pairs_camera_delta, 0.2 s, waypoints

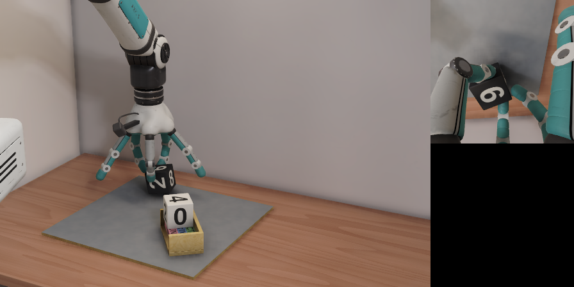R -134 56 1492, 0 94 34, -8 -34 94, 39, tips 0 -29 146, 101 -33 139, 13 17 143, -18 27 146, -102 -33 138. Base. Camera 618, 1 -94 -34

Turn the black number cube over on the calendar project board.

position x=-10 y=+0 z=+3 rotation rx=-2.8 ry=+3.5 rz=-9.8 grip=-15 thumb thumb_x=+0 thumb_y=+8 thumb_z=-3 index index_x=-3 index_y=+1 index_z=+2 middle middle_x=+0 middle_y=-1 middle_z=+0 ring ring_x=+5 ring_y=-12 ring_z=-4 little little_x=+6 little_y=+2 little_z=+4 | base forward=+0 left=+0 turn_left=+0.0
